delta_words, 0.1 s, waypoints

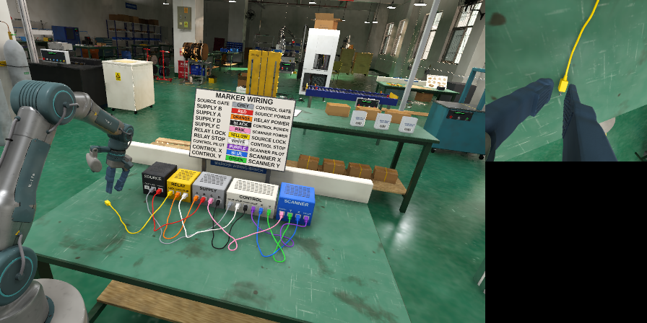R -498 609 964, -19 96 -20, -63 -27 -73, 21. Base. Camera 1481, 3 41 91, 100 -8 0

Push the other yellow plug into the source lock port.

R left 15 down 34 near 17 cw 1 B500501500
